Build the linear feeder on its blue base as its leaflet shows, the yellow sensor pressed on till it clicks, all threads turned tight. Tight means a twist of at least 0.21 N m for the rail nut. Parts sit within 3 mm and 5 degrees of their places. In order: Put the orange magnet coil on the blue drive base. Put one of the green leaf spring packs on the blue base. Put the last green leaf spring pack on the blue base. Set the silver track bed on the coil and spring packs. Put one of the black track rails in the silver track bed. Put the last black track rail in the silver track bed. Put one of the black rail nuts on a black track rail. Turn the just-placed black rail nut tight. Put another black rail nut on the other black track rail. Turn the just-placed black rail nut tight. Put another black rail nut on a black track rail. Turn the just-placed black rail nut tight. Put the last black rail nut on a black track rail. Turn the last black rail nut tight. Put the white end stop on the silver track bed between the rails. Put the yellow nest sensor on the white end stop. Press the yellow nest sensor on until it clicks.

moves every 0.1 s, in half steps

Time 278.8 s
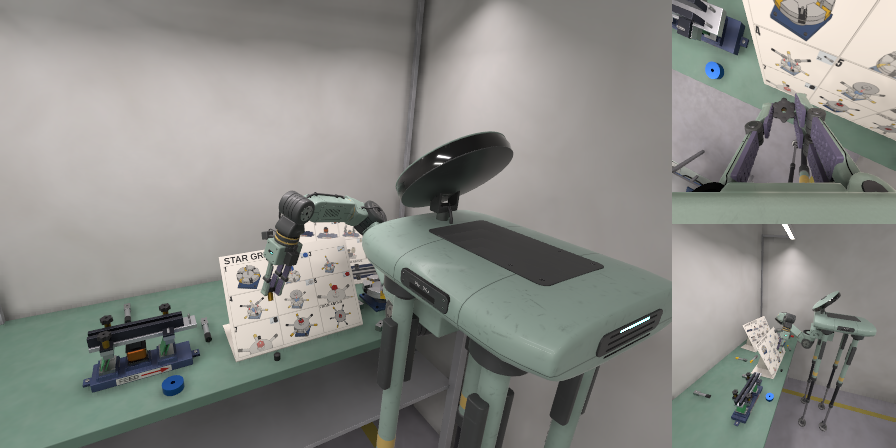C520 R459626469469595503564518575026e530596535

hold
R498500499
hold
hold
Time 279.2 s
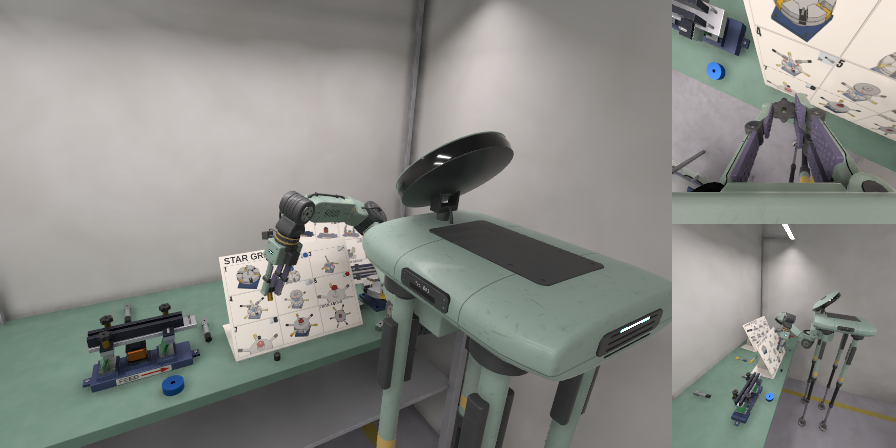C520 R459626469469595503564518575026e530596535

R499500498
hold
hold
hold
Re511486495
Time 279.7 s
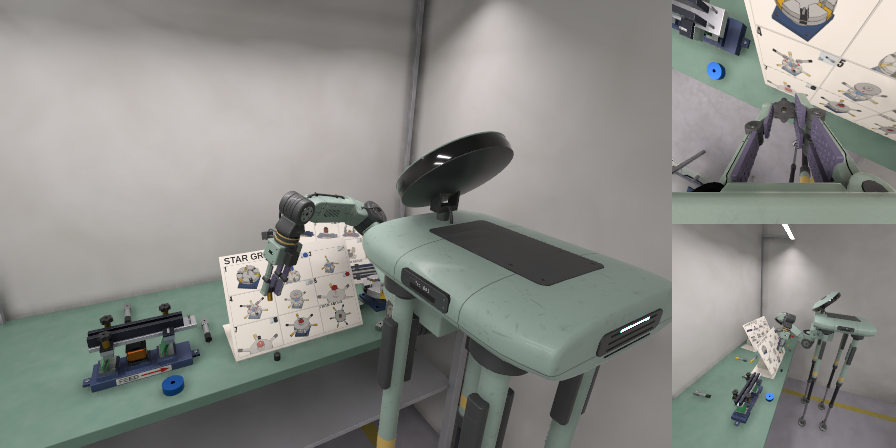C520 R459626469469595503564518575026e530596535

Re528468490
Re540454482
Re544450479
Re532464482
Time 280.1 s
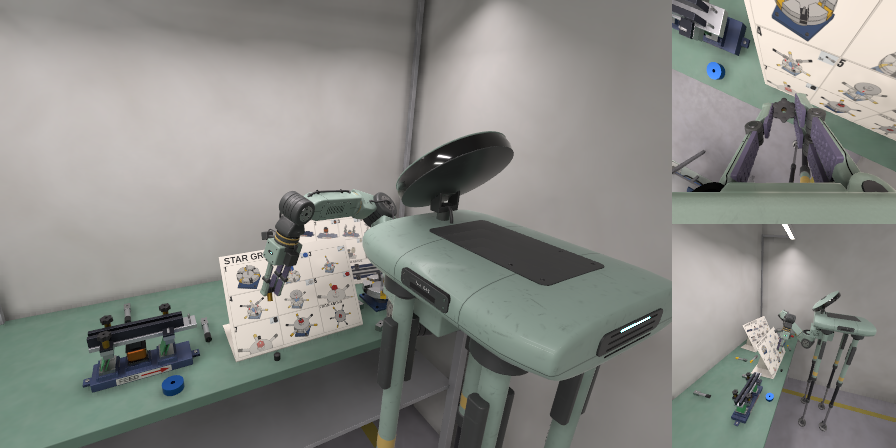C520 R459626469469595503564518575026e537588532

hold
hold
hold
R452498487504494507500e436528502
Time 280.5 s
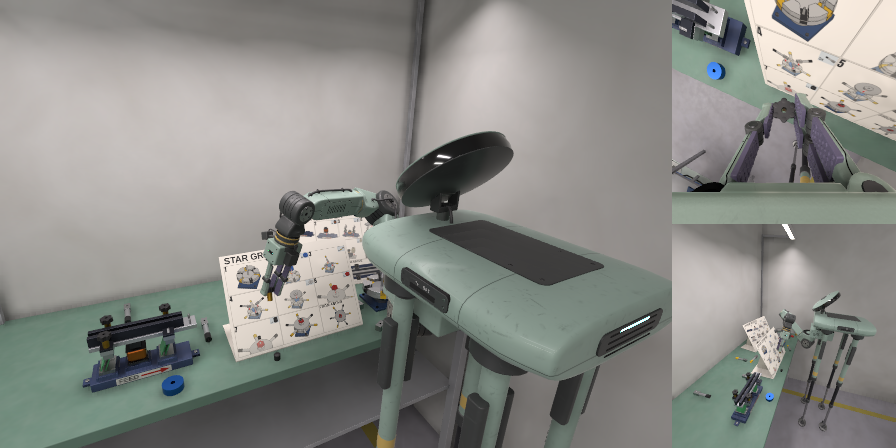C520 R459626469469595503564518575026e539586531

R402498473508488512500e372560498
R378504463512486513500e344572481
R378506463519488513500e353566462
R382506462523492514500e382530441
